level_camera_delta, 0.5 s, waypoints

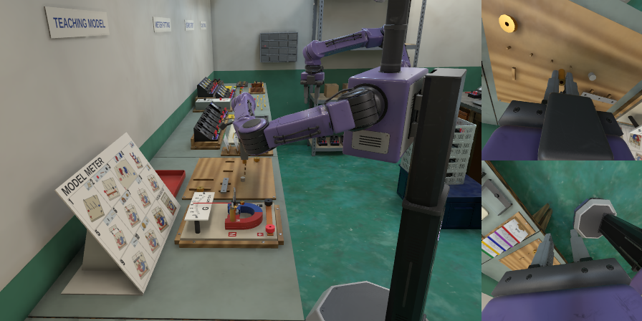R 307 314 1567, 0 100 0, 93 0 -37, 35. L 3 485 1341, -1 100 0, 10 1 -100, 15. Base. Camera 558, -1 35 94, 100 2 0

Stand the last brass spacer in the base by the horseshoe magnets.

R500500499500500500500 L480450294499492500485
